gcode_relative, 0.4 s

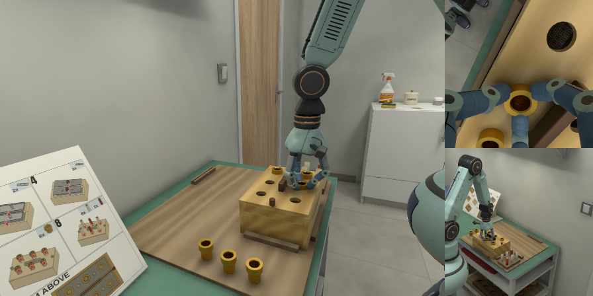R 307 165 115, 1 1 -100, 96 29 1, 23, tips 0 -17 144, 17 11 145, -18 12 145. Base. Camera 42 701 399, 68 -66 -30, -71 -71 -5

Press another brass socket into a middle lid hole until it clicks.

G91 G1 X-0.2 Y0.2 Z19.0 A0.0 B0.0 C0.0 S8.7
M100 (thumb) 0.0 -7.1 6.9
M100 (index) 6.1 4.5 11.6
M100 (middle) -6.2 3.3 10.7
